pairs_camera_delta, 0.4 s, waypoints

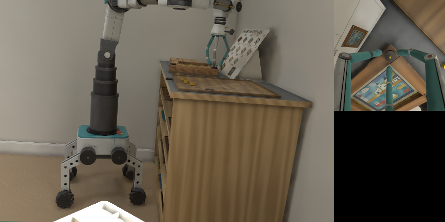R 254 -247 1742, -8 97 24, -97 -2 -23, 45, tips 0 -28 199, 24 14 199, -28 16 200. Base. Camera 1016, 8 -97 -23

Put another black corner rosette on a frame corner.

position x=-11 y=-21 z=-17 rotation rx=-0.2 ry=+0.1 rz=+0.0 grip=-2 thumb thumb_x=+0 thumb_y=+1 thumb_z=+0 index index_x=+0 index_y=+0 index_z=+1 middle middle_x=+2 middle_y=-2 middle_z=+0 | base forward=+0 left=+1 turn_left=+0.0
